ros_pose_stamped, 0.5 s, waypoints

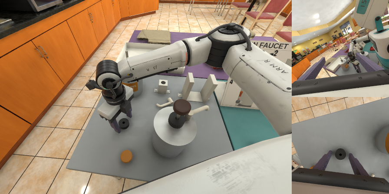R 396 0 25, 0 0 -100, 68 -73 0, 72. L 317 361 467, 37 -92 -10, -89 -33 -31, 128. Base. Head -17 50. Camera 144 -23 473, 61 -19 -77, -30 -96 0
right_pose: {position: {x: 0.3956, y: 0.0001, z: 0.0249}, orientation: {x: -0.930, y: -0.367, z: -0.001, w: 0.001}}
right_gripper: {position: 0.0721}
left_pose: {position: {x: 0.3174, y: 0.3605, z: 0.4673}, orientation: {x: 0.542, y: -0.505, z: 0.609, w: 0.285}}
left_gripper: {position: 0.1280}
base: {forward: 0.0000, left: 0.0000, turn_left: 0.000}
head: {pan: -0.301, tilt: 0.872}

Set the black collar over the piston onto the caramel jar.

right_pose: {position: {x: 0.3958, y: 0.0005, z: 0.0199}, orientation: {x: -0.930, y: -0.367, z: -0.002, w: 0.001}}
right_gripper: {position: 0.0321}
base: {forward: -0.0002, left: 0.0000, turn_left: 0.000}
head: {pan: -0.299, tilt: 0.870}
